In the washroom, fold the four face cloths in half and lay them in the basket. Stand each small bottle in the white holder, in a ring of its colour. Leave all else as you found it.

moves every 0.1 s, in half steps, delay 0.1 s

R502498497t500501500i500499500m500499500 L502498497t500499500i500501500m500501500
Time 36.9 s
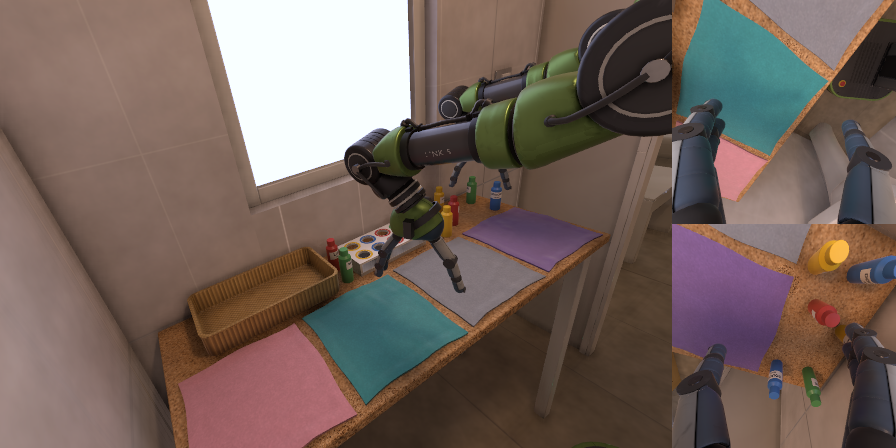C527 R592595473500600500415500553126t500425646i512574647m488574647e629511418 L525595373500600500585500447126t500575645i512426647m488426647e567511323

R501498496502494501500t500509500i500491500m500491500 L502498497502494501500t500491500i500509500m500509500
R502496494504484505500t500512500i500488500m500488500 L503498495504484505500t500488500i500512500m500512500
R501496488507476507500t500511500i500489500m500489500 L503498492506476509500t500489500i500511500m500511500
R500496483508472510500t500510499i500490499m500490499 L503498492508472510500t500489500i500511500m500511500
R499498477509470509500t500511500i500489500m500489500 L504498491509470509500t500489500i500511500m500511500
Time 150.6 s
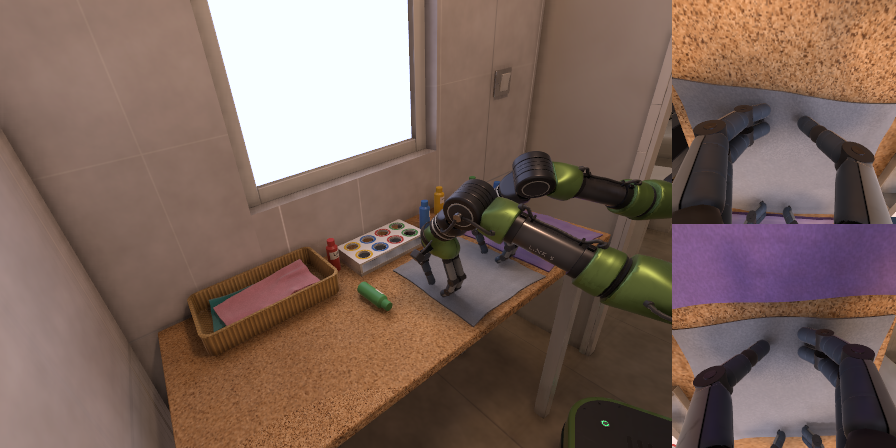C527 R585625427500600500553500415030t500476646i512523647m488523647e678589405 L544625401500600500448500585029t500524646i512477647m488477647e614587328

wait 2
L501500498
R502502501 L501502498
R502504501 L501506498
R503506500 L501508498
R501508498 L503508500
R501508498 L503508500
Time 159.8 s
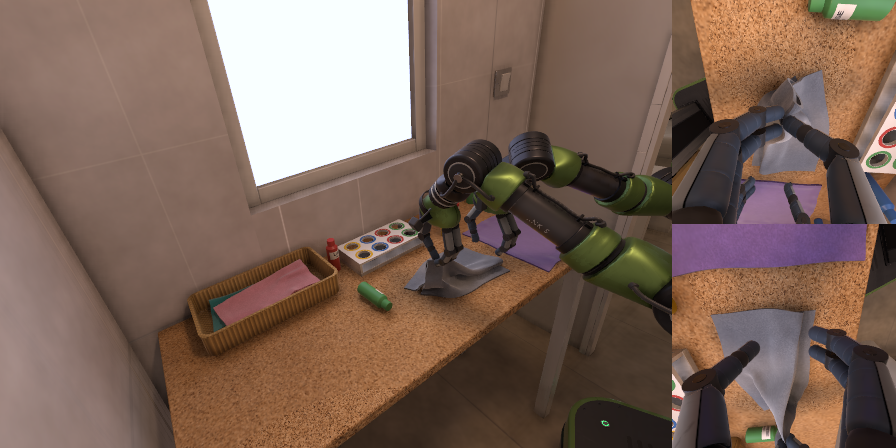C527 R578613420500600500553500415054t500464646i512535647m488535647e669587404 L543606401500600501447499585000t500507643i512492645m488492645e610585331

R500508497
L504502498
hold
hold
R503508500
R503516500
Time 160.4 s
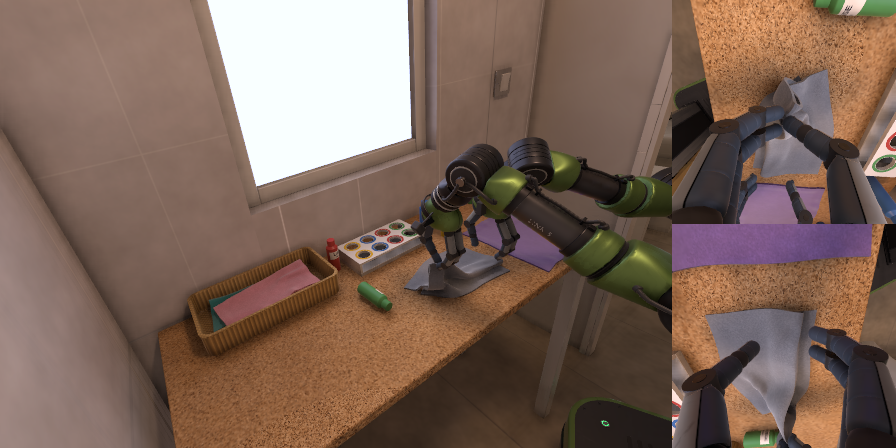C527 R578615419500600500553500415054t500464646i512535647m488535647e669588404 L544608401500600500447500585000t500507643i512492645m488492645e611586331

R503524500
R501526498
R501530498500498500500
R503530500
R503528500
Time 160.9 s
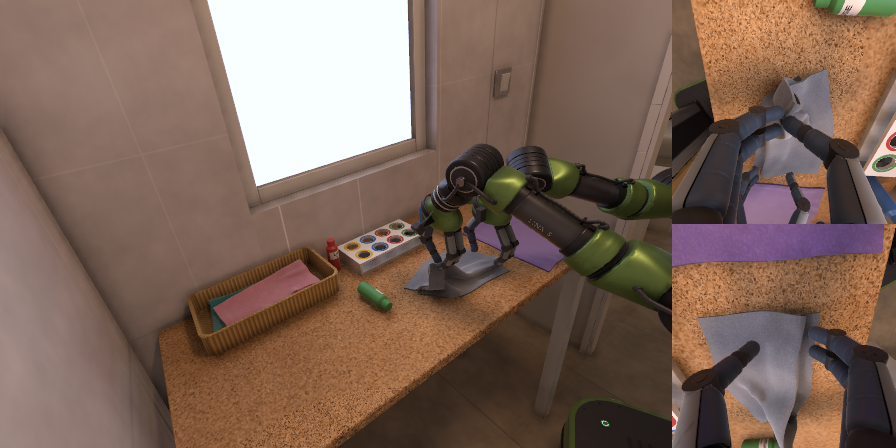C527 R578620419500600500553500415054t500464646i512535647m488535647e670588404 L544608401500600500447500585000t500507643i512492645m488492645e611586331

R502522501
R500514500
hold
hold
hold
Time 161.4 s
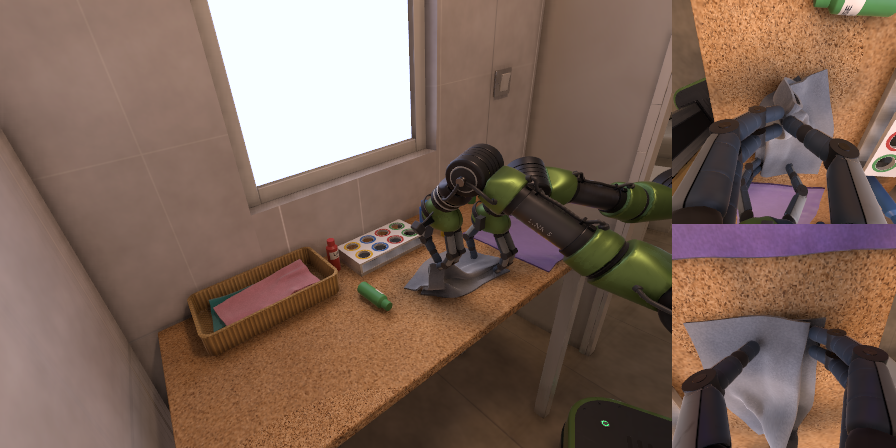C527 R578624419500600500553500415054t500464646i512535647m488535647e671588404 L544608401500600500447500585000t500507643i512492645m488492645e611586331

R503498500
R503500500
R503504500
hold
R501506498
R501504498
R503506500
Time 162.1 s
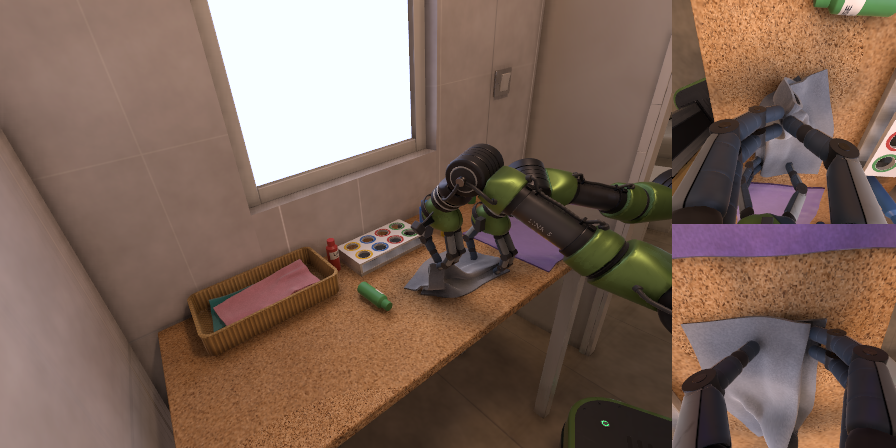C527 R578625419500600500553500415054t500464646i512535647m488535647e672588404 L544608401500600500447500585000t500507643i512492645m488492645e611586331

R503506500
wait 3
Ri500501500
hold
hold
R501502498t500497500i500504500m500503500
R502502497t500496499
R505502496t500493499i500507500m500506499
R506502495t500493500i500507501m500507500
R506502495t500492500i500510500m500510500
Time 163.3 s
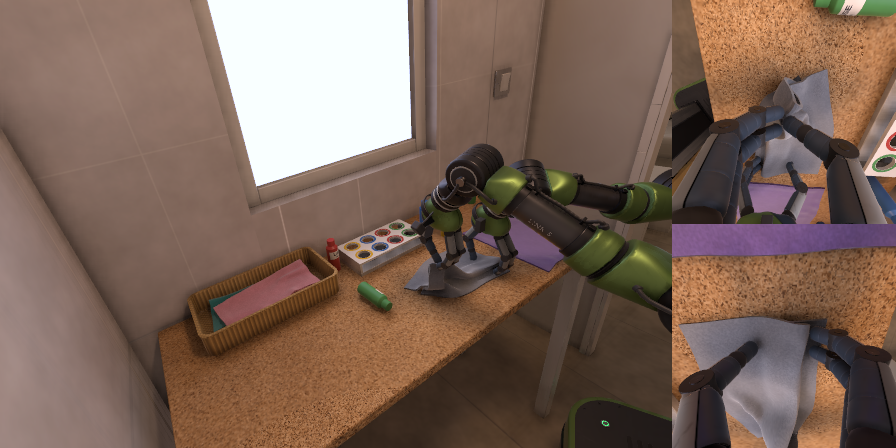C527 R578626419500600500553500415058t500461645i512537646m488536646e672588404 L544608401500600500447500585000t500507643i512492645m488492645e611586331

R506502495t500493500i500509500m500510500
R506504495t500492500i500511500m500511500
R507502493i500510500m500510500
R507502493t500493500i500511500m500511500
R507504493t500494500
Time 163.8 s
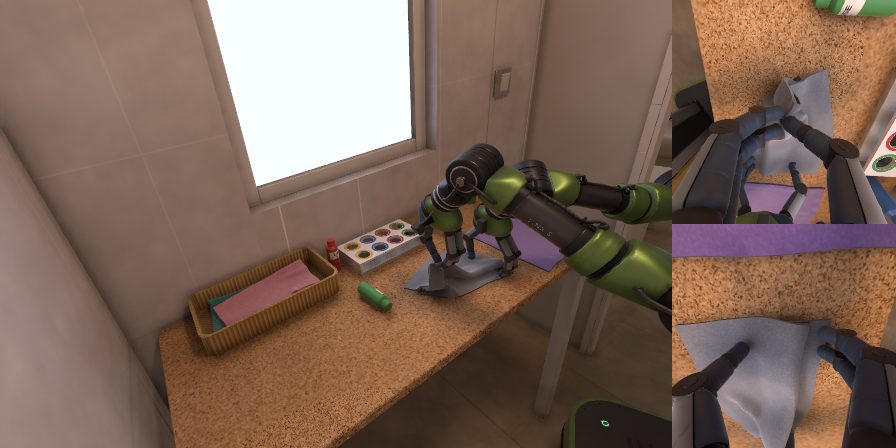C527 R579626418500600500553500415077t500452645i512545646m488546646e673588404 L544608401500600500447500585000t500507643i512492645m488492645e611586331

R506504495t500493500i500510500m500510500
R506504495
R507504493t500494500i500510499m500509500
hold
R509504494t500495500i500509499m500509499
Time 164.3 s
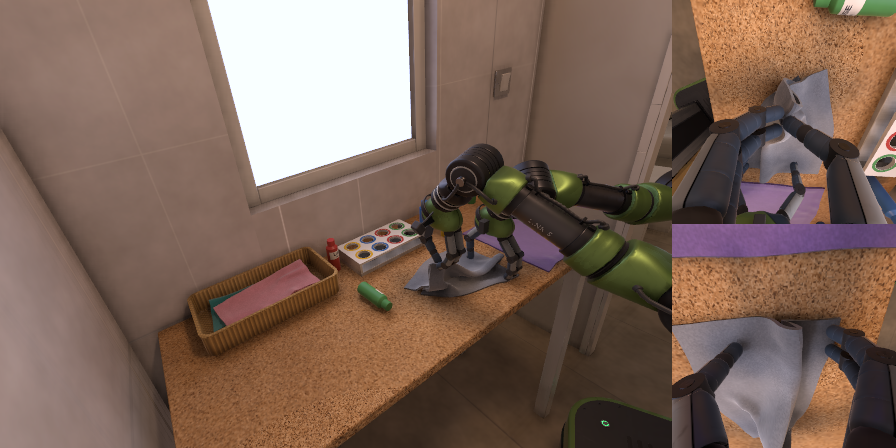C527 R579626417500600500553500415093t500444645i512554647m488554647e673589404 L544608401500600500447500585000t500507643i512492645m488492645e611586331

R509504494
R507504493t500494499i500506499m500510498
R506504495t500496499
R506504495t500494499i500505499m500509498
R506502495t500496500i500504500m500507500
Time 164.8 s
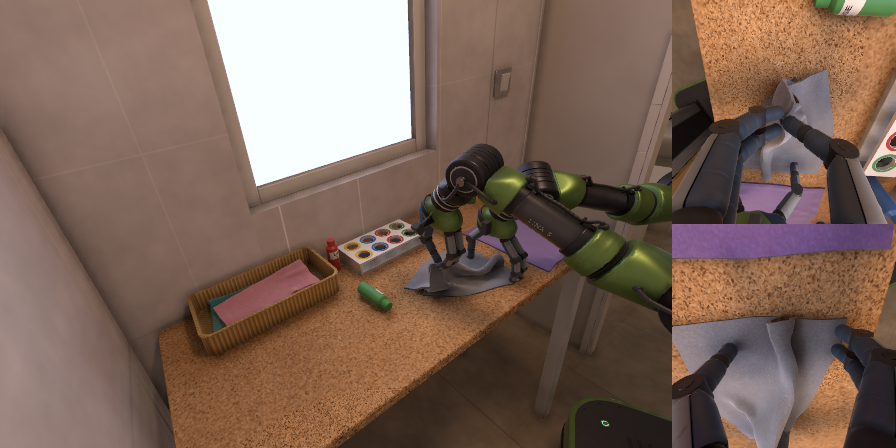C527 R580626416500600500553500415107t500438645i512563646m488562646e674589404 L544608401500600500447500585000t500507643i512492645m488492645e611586331

R506504495t500494500i500505500m500507500
R506504495
R506504495t500494500i500505500m500504500
R506504495t500496500i500504500
R506502495t500495500i500506500m500504500
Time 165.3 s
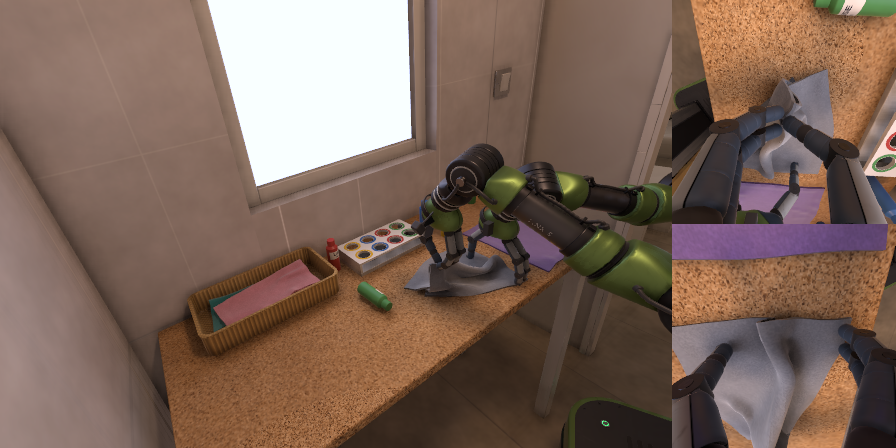C527 R581626415500600500553500415120t500431645i512566646m488570645e675589403 L544608401500600500447500585000t500507643i512492645m488492645e611586331

R506504495m500502501
R506504495t500495499i500509499m500499501
R507504493m500497501
R507504493t500494499i500512498m500499501
R507502493i500510497
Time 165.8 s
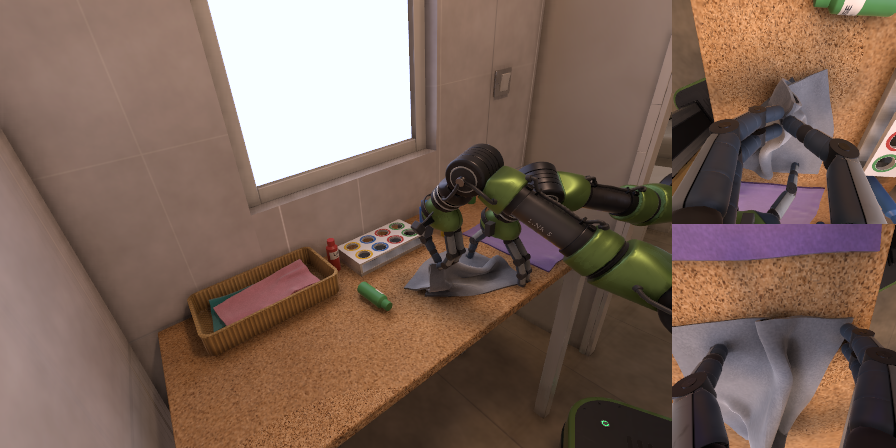C527 R582626414500600500553500415126t500427645i512569647m488572646e675589403 L544608401500600500447500585000t500507643i512492645m488492645e611586331

R507504493t500495499i500511496m500503500
Rt500497500i500508497m500502500
R506502495t500499500
R504502498t500501501i500498501
Rt500502501i500493503
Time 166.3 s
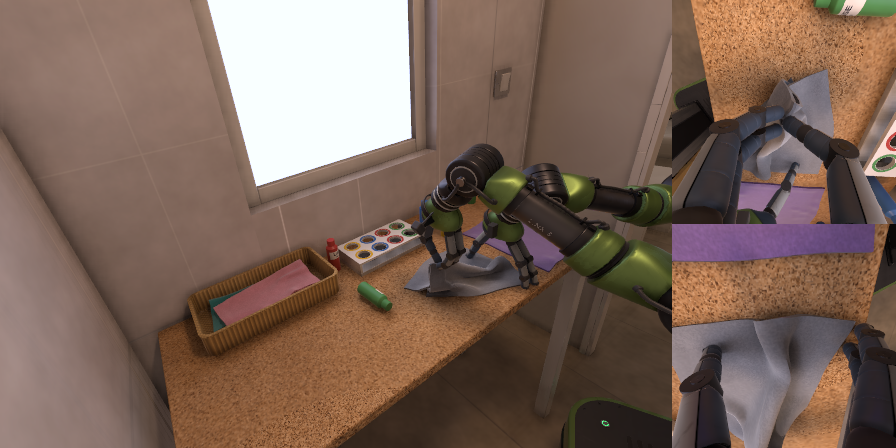C527 R582626413500600500553500415126t500420644i512582643m488574646e676589403 L544608401500600500447500585000t500507643i512492645m488492645e611586331

Rt500504502i500492503
Rt500504502
Rt500505502
Rt500506502
Rt500507502
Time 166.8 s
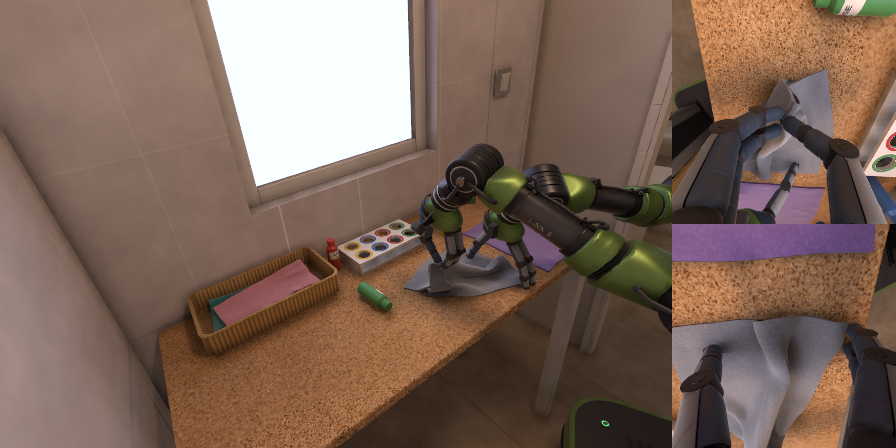C527 R582627413500600501553501415126t500421644i512575646m488574646e676589403 L544608401500600500447500585000t500507643i512492645m488492645e611586331

R503502500497500498500
R503500500493500495500t500507502
R503500500491500496500
R504500498489500495500
R504502498490500493500t500507503
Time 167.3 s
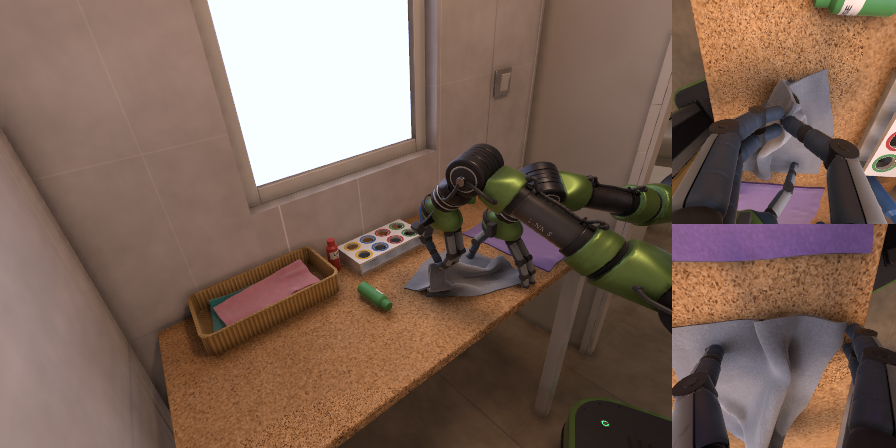C527 R582626413501600498553498415126t500423644i512574647m488574646e676589403 L544608401500600500447500585000t500507643i512492645m488492645e611586331

R504506498
Rt500509504
hold
R503506500t500510504
R500506503t500510505
R498506506t500511505
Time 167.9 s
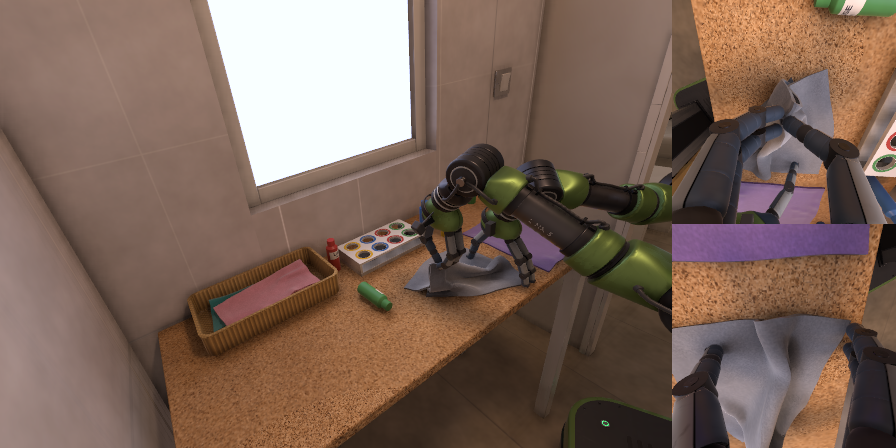C527 R582626413502600496553496416126t500422644i512574647m488574646e675589403 L544608401500600500447500585000t500507643i512492645m488492645e611586331

R497508508
R497508508
R496508509
R498508510t500505502
R498508510t500503501
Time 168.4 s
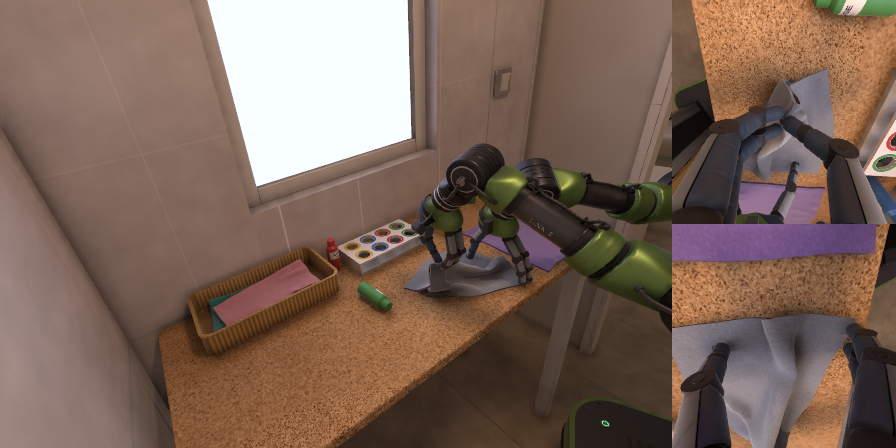C527 R581625415502600497553496415126t500430648i512574647m488574646e673588404 L544608401500600500447500585000t500507643i512492645m488492645e611586331

R498508510t500501500
R496510512t500497499
R495508514t500495498
R495508514t500492497
R494508513t500488496
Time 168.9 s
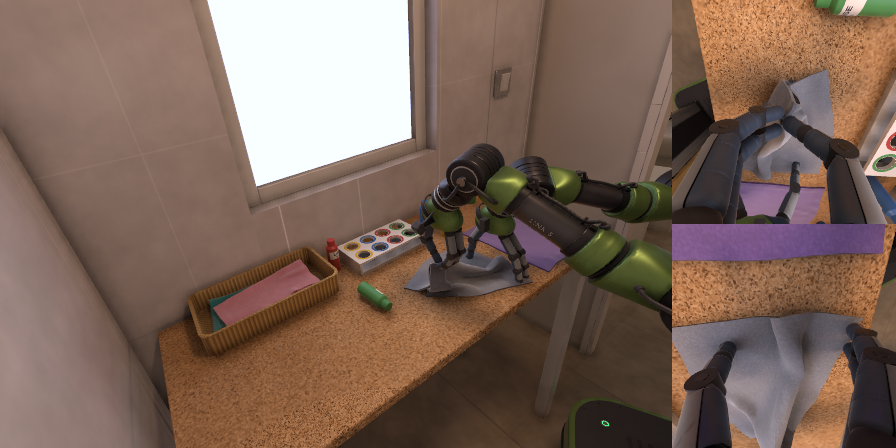C527 R580625417502600496553496416121t500436649i512574647m488574646e672588404 L544608400500600500447500585000t500507643i512492645m488492645e611586331

R492508514t500485494
R494508515t500482493
R494506515t500483493
R495504514t500486494
R495502514
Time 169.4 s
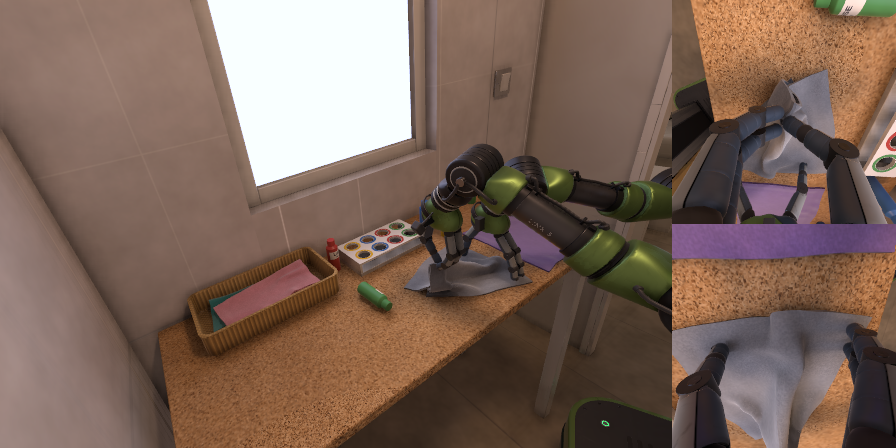C527 R579625419503600495553494416126t500424645i512574647m488574646e670588405 L544608401500600500447500585000t500507643i512492645m488492645e611586331

R495504511
R495504511t500498499
Rt500500501
R498502506t500502501
Rt500502501
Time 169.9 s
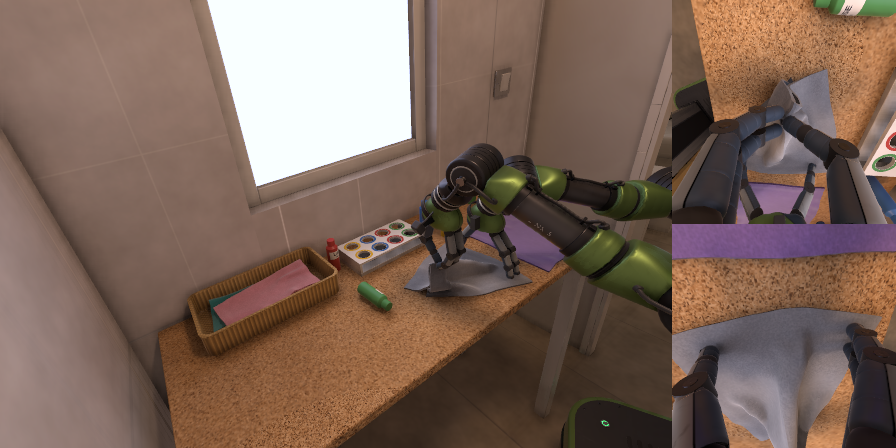C527 R578626421503600495553494416126t500419643i512574647m488574646e669588405 L544608401500600500447500585000t500507643i512492645m488492645e611586331

Rt500503501
Rt500503501
Rt500503501
R503494500500500500500t500504501
R503486500t500504502
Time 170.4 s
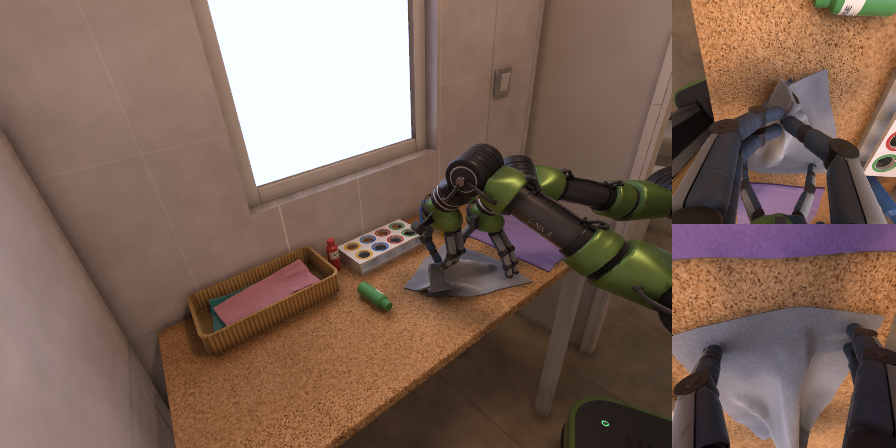C527 R577626422503600495553495416126t500421644i512574647m488574646e669588405 L544608401500600500447500585000t500507643i512492645m488492645e611586331

R503476500502502501500t500512502i500491500m500491500
R502470501502502504500t500514501i500488500m500487500
R502470501504502505500t500512500i500489500m500488500
R502476501505500503500t500510499i500490499m500489499
R502484501t500511500i500489500m500488500
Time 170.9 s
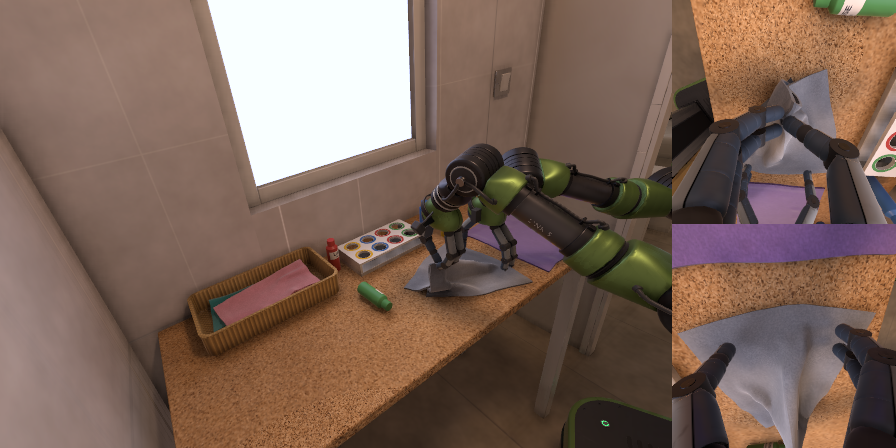C527 R577621422501600497552497415108t500437646i512562647m488561647e669588405 L544608401500600500447500585000t500507643i512492645m488492645e611586331

Rt500512500i500489500m500488500
Rt500512500i500488500m500487500
Rt500511500i500488500m500488500
Rt500512500i500488500m500488500
R502498501t500512500i500488500m500488500
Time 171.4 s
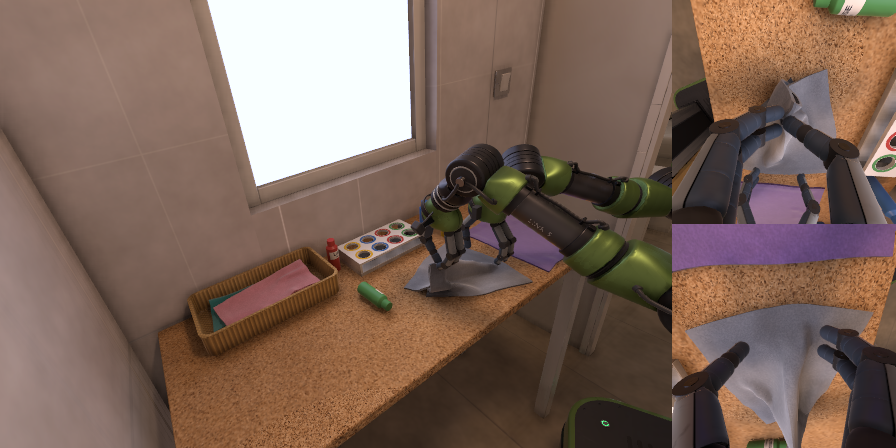C527 R577619422501600499553498415073t500454646i512545647m488543646e669588405 L544608401500600500447500585000t500507643i512492645m488492645e611586331

Rt500512500i500488500m500488500
Rt500512500i500488500m500489500
Rt500503500i500498500m500498500
Rt500507498i500495499m500495499
R502500501t500502500i500499500m500499500
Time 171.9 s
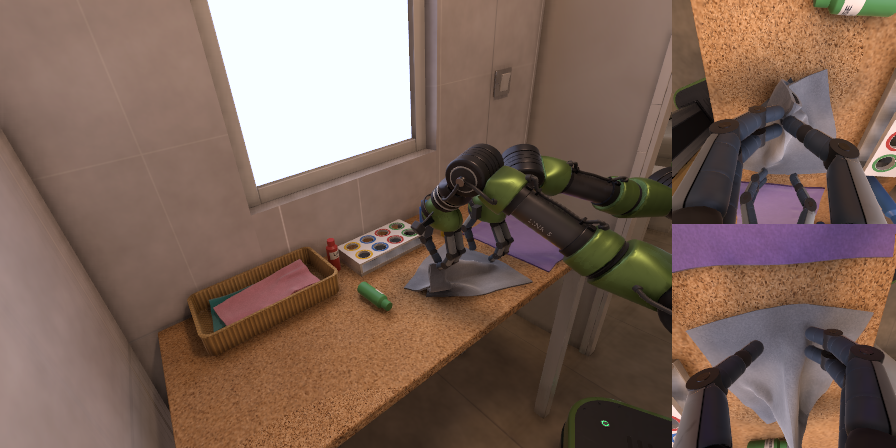C527 R577619423501600499553498415046t500468646i512532647m488530647e669588405 L544608401500600500447500585000t500507643i512492645m488492645e611586331

Rt500507499i500494499m500495499
Rt500501500i500497500m500499500
R502498501t500503500i500497500m500497500
Rt500498501i500500501m500500501
hold
hold
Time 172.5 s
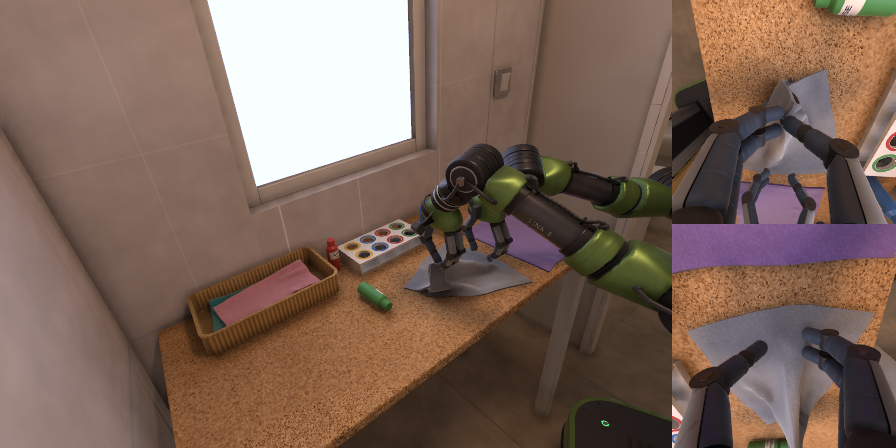C527 R577619423501600499553498415038t500472645i512528647m488527647e669588405 L544608401500600500447500585000t500507643i512492645m488492645e611586331

R502498501
hold
hold
R502500501
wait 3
R503502500
R503508500
R503516500
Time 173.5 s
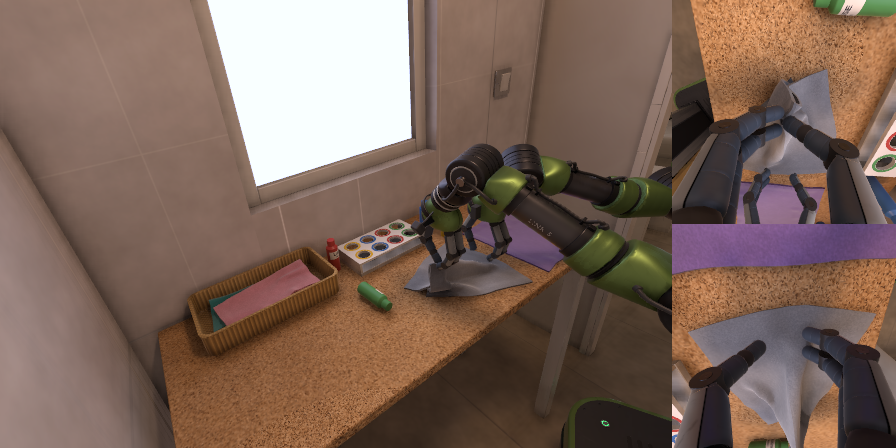C527 R577620423501600499553498415039t500471646i512528647m488527647e669588405 L544608401500600500447500585000t500507643i512492645m488492645e611586331

R502520501
R503522500
R503522500
R503518500
hold
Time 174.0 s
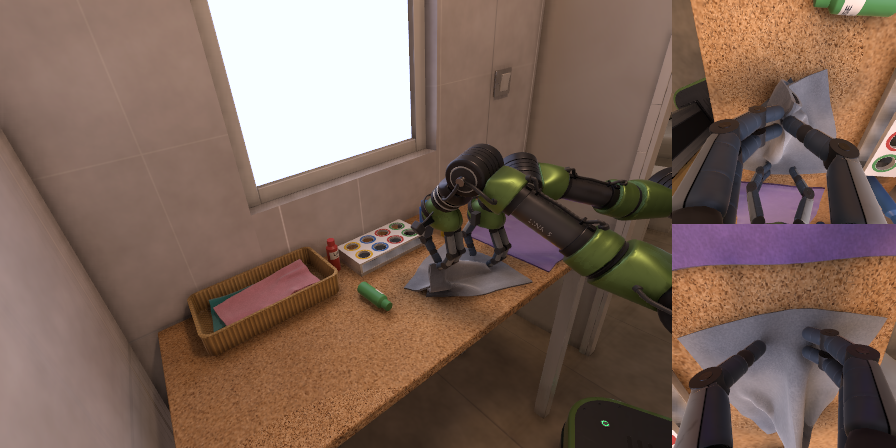C527 R577624424501600499553498415039t500471646i512528647m488527647e670588405 L544608401500600500447500585000t500507643i512492645m488492645e611586331

hold
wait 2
R501502498
R501504498
R501506498
R503506500
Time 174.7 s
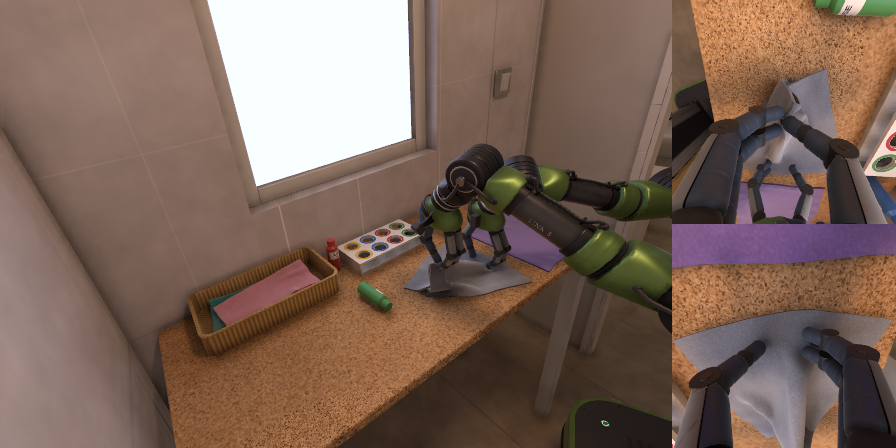C527 R577625424501600499553498415039t500471646i512528647m488527647e671588405 L544608401500600500447500585000t500507643i512492645m488492645e611586331

hold
Ri500499499
hold
Rt500500499
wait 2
R502504501t500501500m500501499
hold
Rt500500501m500499499
R501504498t500503500i500497500m500496500
Rt500506499i500494499m500493500
Rt500509498i500492499m500491499
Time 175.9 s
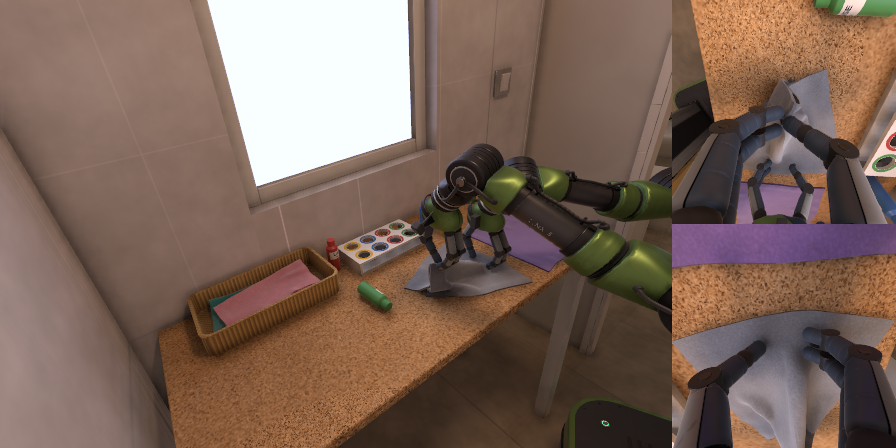C527 R577626424500600499553499415039t500472645i512528646m488527646e671588405 L544608401500600500447500585000t500507643i512492645m488492645e611586331

R502504501t500515495i500488497m500488497
Rt500515495i500488497m500487497
R500504503t500511497i500490498
R499502504t500504500
R499502504t500499502i500498501m500497501
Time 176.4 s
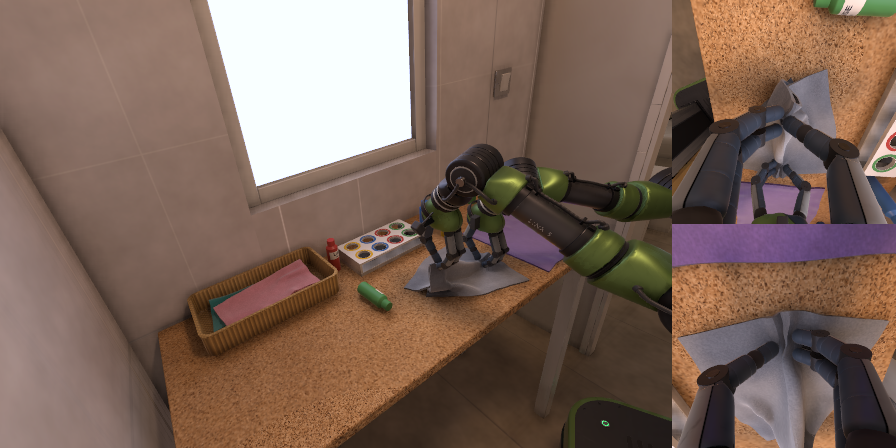C527 R577626424501600498553498415011t500487640i512516644m488515644e671588405 L544608401500600500447500585000t500507643i512492645m488492645e611586331

R499502504
R499504504t500496502i500501501m500499501
R499504504t500498502i500499501
R498504506t500499501m500497500
Rt500501500i500497499m500496499
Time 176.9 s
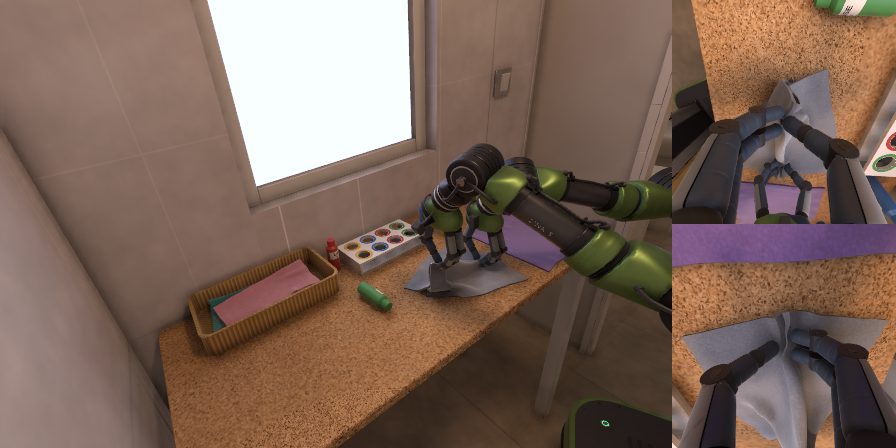C527 R577626424501600498553498415012t500486643i512516645m488515645e670588405 L544608401500600500447500585000t500507643i512492645m488492645e611586331

R498506506t500507498i500492498m500491498
R498506506t500510496i500489496m500488496
R498504506t500511495i500488496m500486495
R498504506t500509496i500490496m500485495
R498502506i500490497
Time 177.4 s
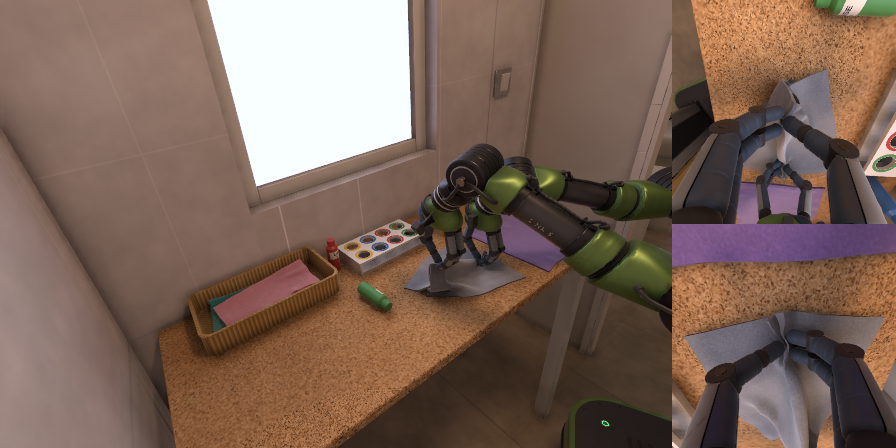C527 R576626425501600498553498415003t500492641i512512644m488513645e670588405 L544608401500600500447500585000t500507643i512492645m488492645e611586331

R498502506
R499504504
hold
R500504503i500490496m500488496
hold
hold
Rt500508497
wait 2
R503496502502500501500t500509496i500489496 L500500500
R503488502 L499498502
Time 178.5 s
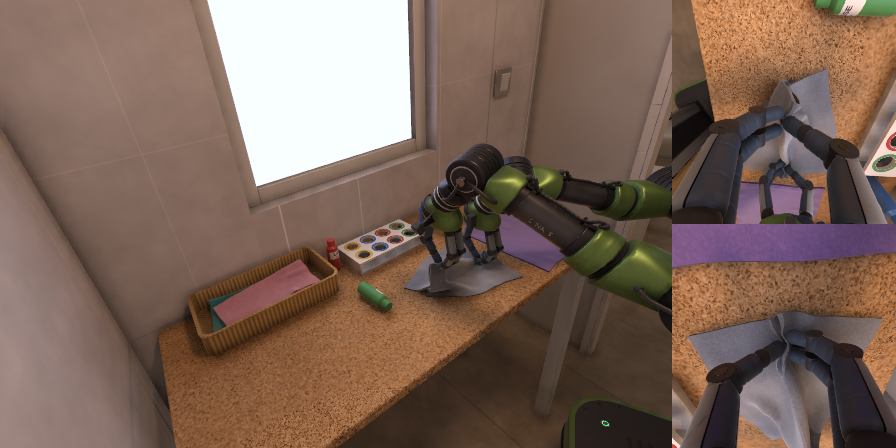C527 R576626426501600498553498415001t500493641i512511644m488511645e669588406 L544608401500600500447500585000t500507643i512492645m488492645e611586331

R506480502 L497498500
R508474499502500501500i500489496m500488495 L497496500
R509470497 L498494499
R508468496504500501500t500510495 L498492499
R507466497i500489496 L497492498
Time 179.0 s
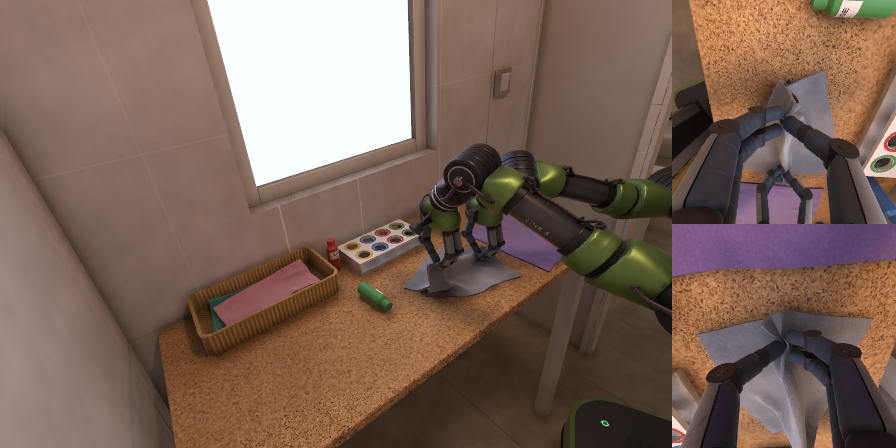C527 R577623426500600499553499415001t500492642i512510645m488509645e670588406 L543608401500600500447500585000t500507643i512492645m488492645e611585331

R505466496 L497492498500502500500
R503464495502500501500 L495492497
R505462493 L498490496502500501500
R505460493502500501500t500511495 L496486495
R506460495502500501500 L496482495503500502500
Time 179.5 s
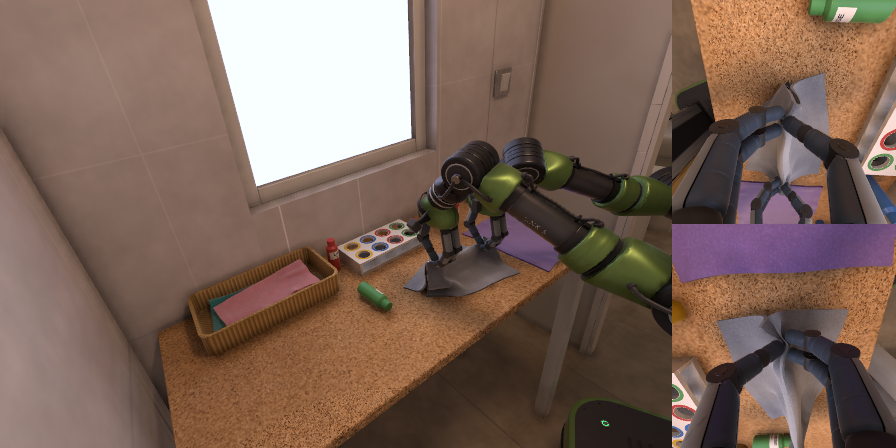C527 R578615425499600501553501415000t500492642i512510645m488509645e669588405 L542606400500600500447500585000t500507643i512492645m488492645e610585332

R503458495503500502500 L496480495
R505458496m500488495 L496480495
R505458493503500502500 L496478495503500502500
R506460492 L495476494
R504458491503500502500 L496472492503500502500
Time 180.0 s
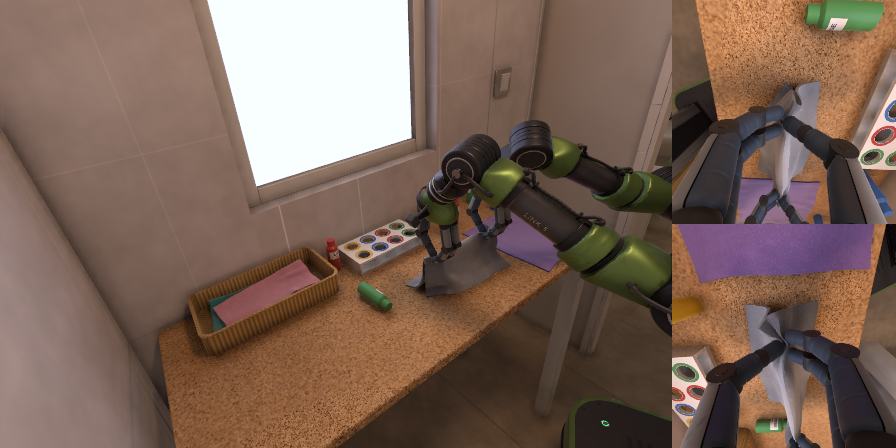C527 R578606424498600503553504415000t500492642i512510645m488509645e667587405 L541602399499600502447498585000t500507643i512492645m488492645e609585332

R502458490504500501500 L494470491503500502500
R499458487504500501500 L495468489503500502500
R498458486503500502500 L496466488503500502500
R496460485503500502500 L497466483503500502500
R496462485505500503500 L497468483505500503500
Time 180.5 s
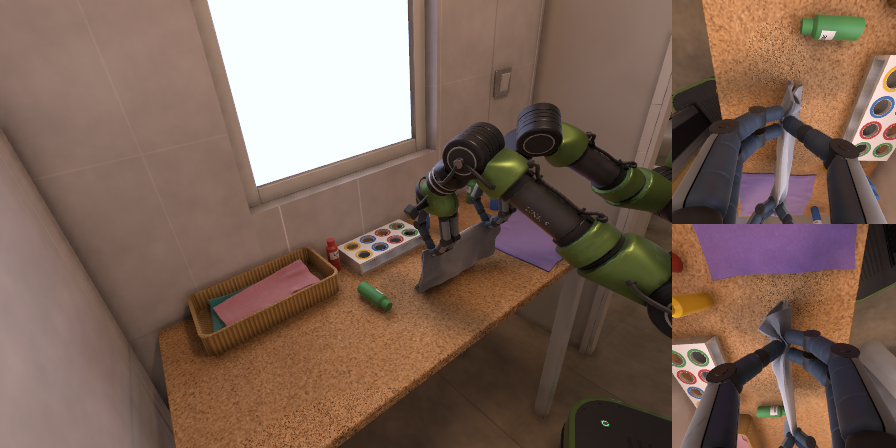C527 R578597422497600506553507415000t500492642i512509645m488509645e664586404 L540596398497600505447494585000t500507643i512492645m488492645e608585332

R495466482 L495470482506500502500
R495470479505500503500 L495472482
R493474478 L492474480503500502500
R493474478505500503500 L490476479505500503500
R490476479505500503500 L490478476505500503500
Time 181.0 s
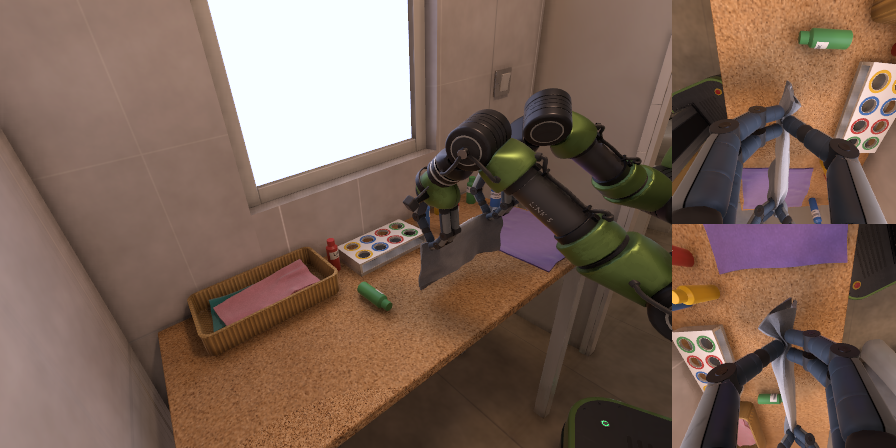C527 R577590418495599509553510416000t500492642i512509645m488509645e661585402 L538590394495600508448490585000t500507643i512492645m488492645e607584331

R490478476505500503500 L490480476505500503500
R490482476503500502500 L490480476i500506498m500506498
R490484476503500502500 L490482476503500502500
R489484478503500502500 L489484478503500502500
R489486480503500502500 L490486479503500502500
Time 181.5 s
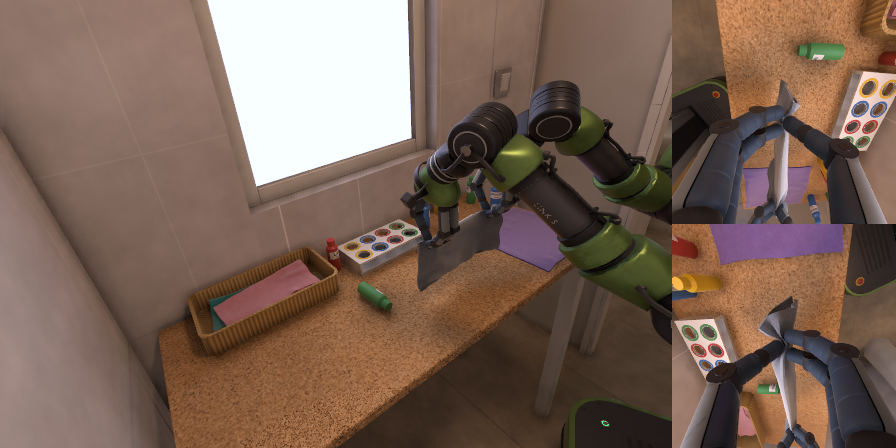C527 R574586413493599512552514416000t500491642i512509645m488509645e657584400 L535586389493599512448487584000t500507643i512492645m488492645e606585329

R495492487 L495490487i500507497
Lm500506497
hold
hold
hold
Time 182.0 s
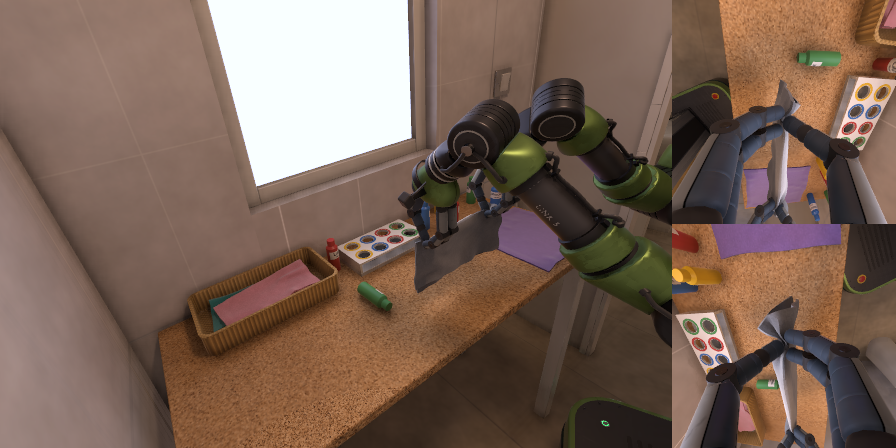C527 R573584411492599514552516416000t500491642i512509645m488509645e655583399 L534584386492599513448485584000t500507643i512492645m488492645e605584328

R503498500
hold
L503498500
hold
B501501500
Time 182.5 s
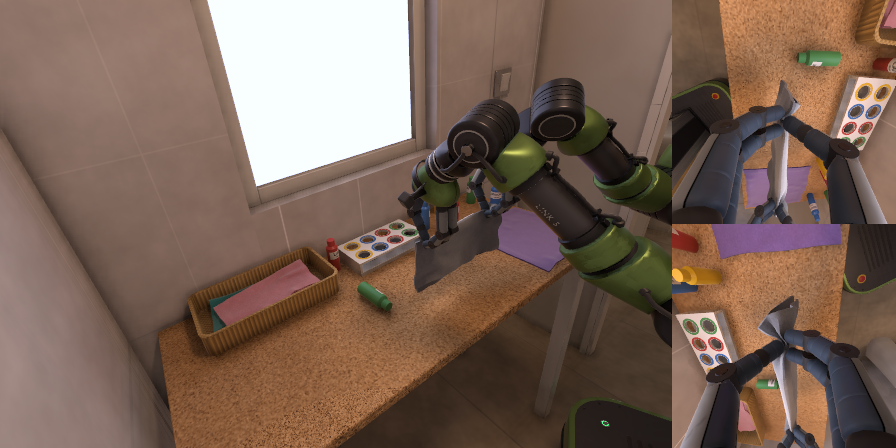C527 R573584411492599514552516416000t500491642i512509645m488509645e655583399 L534584386492599513448485584000t500507643i512492645m488492645e605584328

B505505500
B513512500
B522520500
B530527500
B537534500
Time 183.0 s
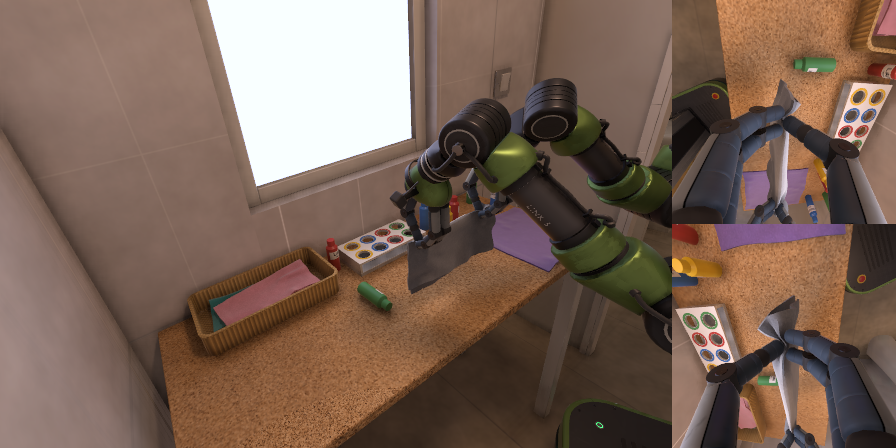C527 R567584410491599513552516416000t500491642i512509645m488509645e649583397 L528583385492599513448485584000t500507643i512492645m488492645e598584327

B542539500
B546542500
B549544499
B549545499
B548545500
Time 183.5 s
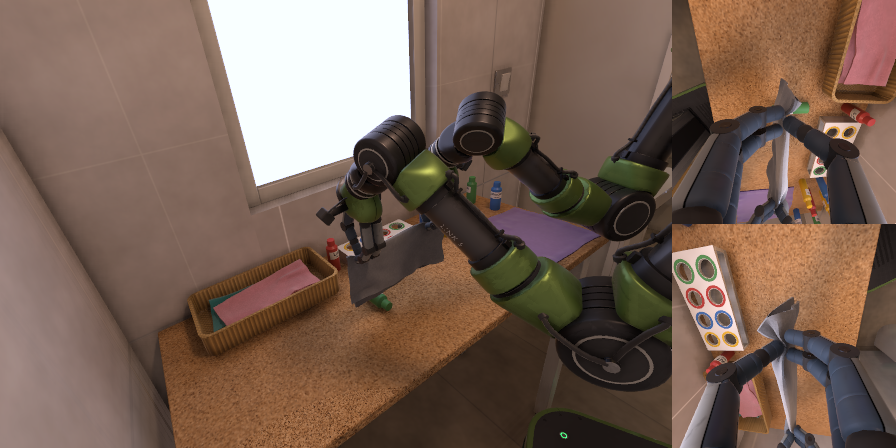C527 R532584404492599514552516416000t500491642i512509645m488509645e612583391 L494584379492599513448485584000t500507643i512492645m488492645e561584320

B546542500
B542538500
B535533500
B528526500
B521519500
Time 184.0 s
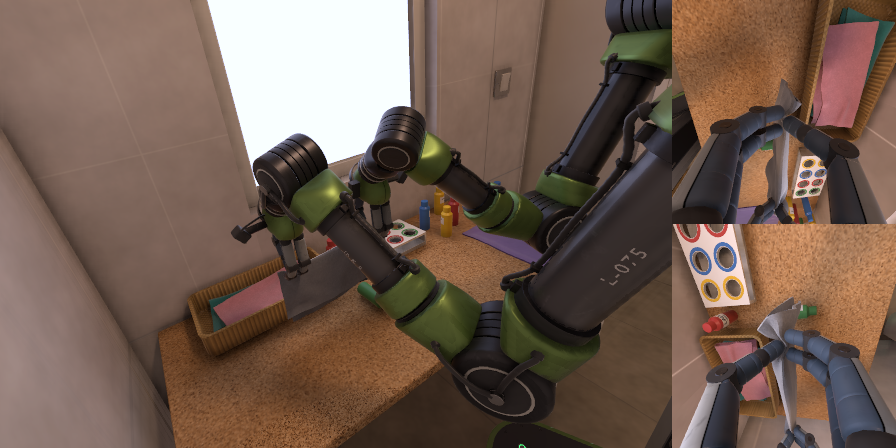C527 R504585398492599514552516416000t500491642i512509645m488509645e588583386 L465584374493599513448485584000t500507643i512492645m488492645e537585316

B512511500
hold
hold
hold
hold
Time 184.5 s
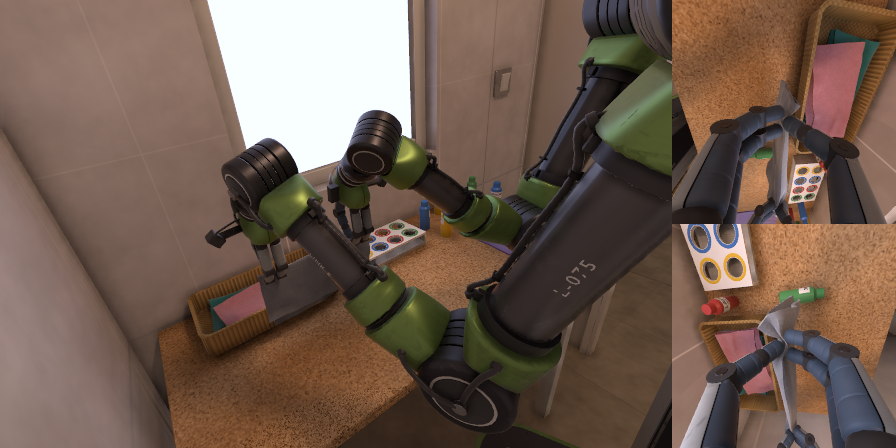C527 R497584397492599514552516416000t500491642i512509645m488509645e580583385 L459584373492599513448485584000t500507643i512492645m488492645e530585314

hold
hold
hold
hold
hold
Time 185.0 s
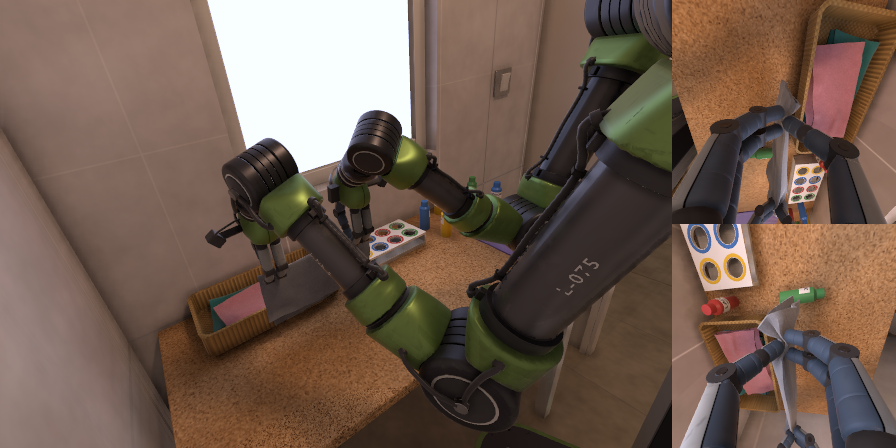C527 R497585397492599514552516416000t500491642i512509645m488509645e580583385 L458584373492599513448485584000t500507643i512492645m488492645e529584314

hold
hold
hold
hold
hold
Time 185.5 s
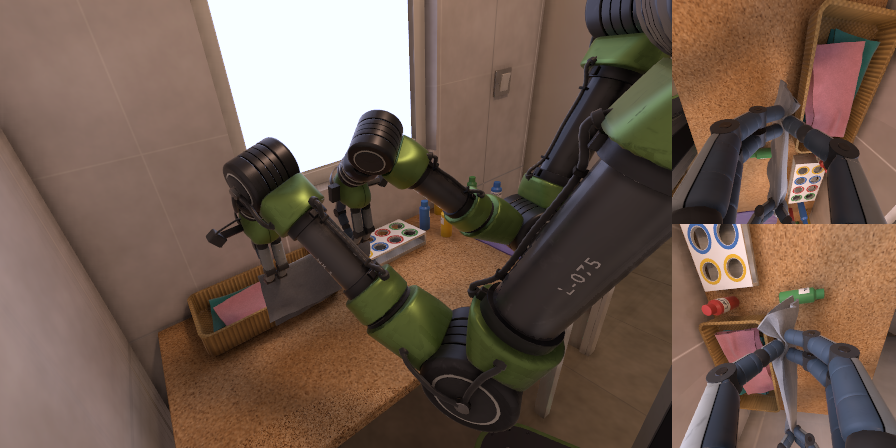C527 R497584397492599514552516416000t500491642i512509645m488509645e580583385 L458584373492599513448485584000t500507643i512492645m488492645e529585314

hold
hold
hold
hold
hold
